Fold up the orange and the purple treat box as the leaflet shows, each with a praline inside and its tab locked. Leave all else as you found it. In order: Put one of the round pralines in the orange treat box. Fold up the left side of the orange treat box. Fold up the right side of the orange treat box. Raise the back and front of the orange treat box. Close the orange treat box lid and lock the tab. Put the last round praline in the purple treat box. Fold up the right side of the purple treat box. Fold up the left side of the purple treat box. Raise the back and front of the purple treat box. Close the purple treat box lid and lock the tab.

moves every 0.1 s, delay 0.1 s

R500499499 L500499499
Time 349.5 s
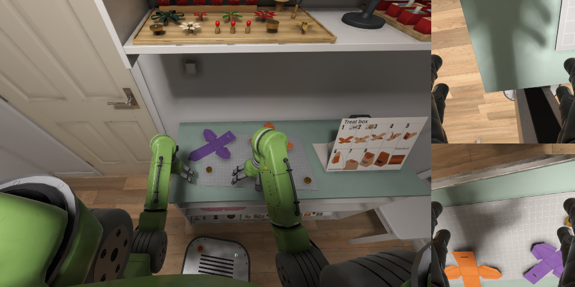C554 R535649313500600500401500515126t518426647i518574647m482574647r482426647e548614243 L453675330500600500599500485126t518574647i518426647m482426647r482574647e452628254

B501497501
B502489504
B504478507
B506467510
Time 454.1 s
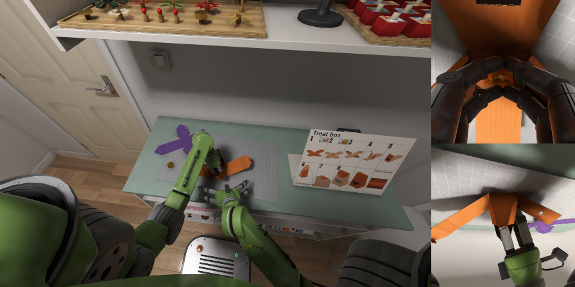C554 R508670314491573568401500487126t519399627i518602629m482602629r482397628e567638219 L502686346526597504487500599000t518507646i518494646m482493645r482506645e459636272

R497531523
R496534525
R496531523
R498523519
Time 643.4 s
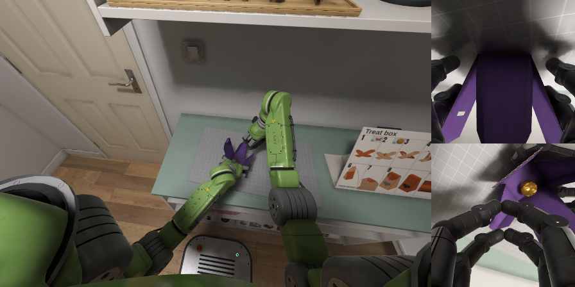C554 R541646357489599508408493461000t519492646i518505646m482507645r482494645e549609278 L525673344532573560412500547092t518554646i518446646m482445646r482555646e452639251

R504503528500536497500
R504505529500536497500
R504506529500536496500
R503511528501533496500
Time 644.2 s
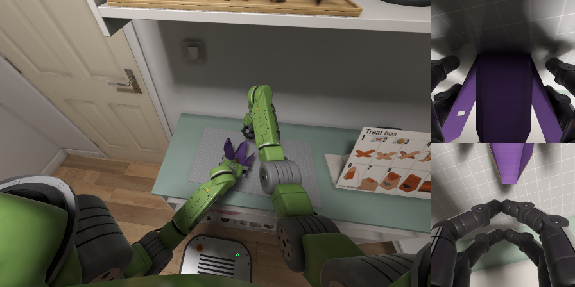C554 R544659379505600508412501547000t519492646i518505646m482507645r482494645e546609298 L525673344532573560412500547092t518554646i518446646m482446646r482555646e452639251

R495516492
R493508486500499500500t500503499i500497498r500504499e498508488 Le501501501
R492497485499499501500e498501491 Le501502501
R492489485497500502500
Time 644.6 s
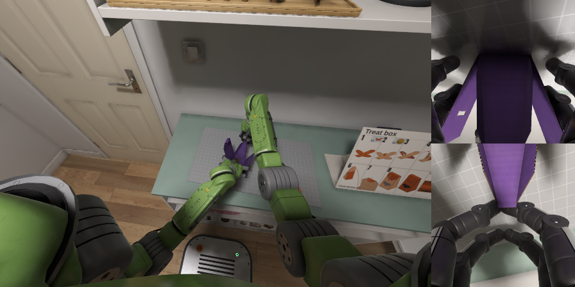C554 R542665376505600508412500547000t519492646i518505646m482507645r482494645e545613295 L525673344532573560412500547092t518554646i518446646m482446646r482555646e452640251

R492487484495500503500
R493489485494500503500i500496499m500496499
R496494491
R498497497
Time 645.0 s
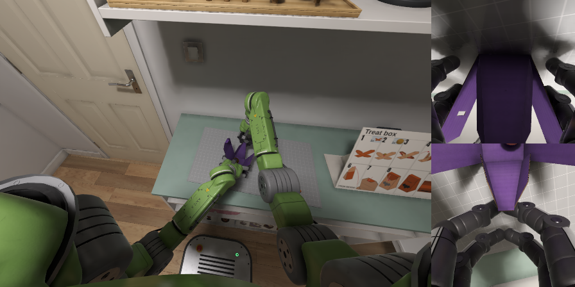C554 R539660370501600502412500547000t519492645i518505646m482508646r482495646e544612293 L525673344532573560412500547092t518554646i518446646m482446646r482555646e452640251

hold
hold
R497497493497500502500 L500499499t500497500i500505500m500505500r500495500
R494496487493500503500 L500499500t500491500i500510500m500511500r500490500
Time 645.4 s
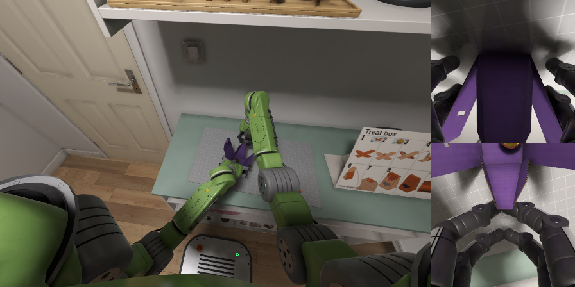C554 R538660370501600501412500547000t519492646i518505646m482507646r482494646e544611294 L525673344532573560412500547092t518553646i518446646m482446646r482555646e452640251

R494497485492500504500 Lt500489500i500513500m500513500r500487500
R494498488492500505500t500508497i500489494m500489495r500511495 Lt500491500i500513500m500513500r500487500
R496499491491500505500t500514494i500481489m500481490r500519490 L500499499t500495500i500512500m500513500r500501500
R498500494491500504500t500515493i500478488m500479489r500521489 Lt500496500i500512500m500507500
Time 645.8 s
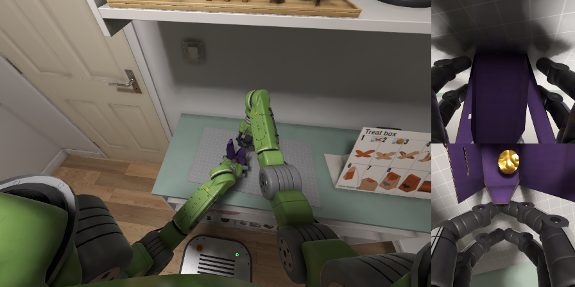C554 R535659365494599489412500547000t519493645i518505646m482507646r482495645e545609294 L525673345532573560412500547067t518542646i518459646m482459646r482542646e452640251

R499501496493500503500r500520489 Lt500495500i500511500m500497500r500506500
R499500498496500502500r500520489 Lt500491500i500501500
R499500498500500501500t500515493 Lt500496500i500504499m500506499r500492500
R500500498502500499500t500511495i500483491m500484492r500516492 Lt500491499i500514497m500519498r500482499
